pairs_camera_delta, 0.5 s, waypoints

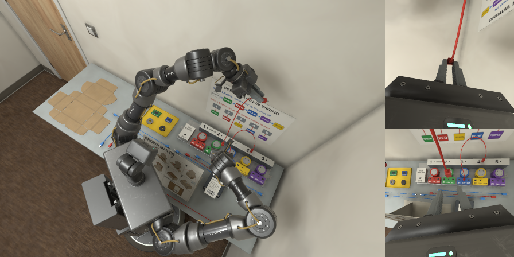R 149 124 1111, 11 -9 99, 96 27 -8, 34. L 247 -115 763, 75 51 44, 29 -83 47, 14. Base. Camera 1404, 6 -48 -88

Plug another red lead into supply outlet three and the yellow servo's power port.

R: position x=+18 y=-35 z=+37 rotation rx=+0.2 ry=-1.0 rz=-1.2 | L: position x=+0 y=-1 z=+1 grip=-14 | base forward=+0 left=+0 turn_left=+0.0
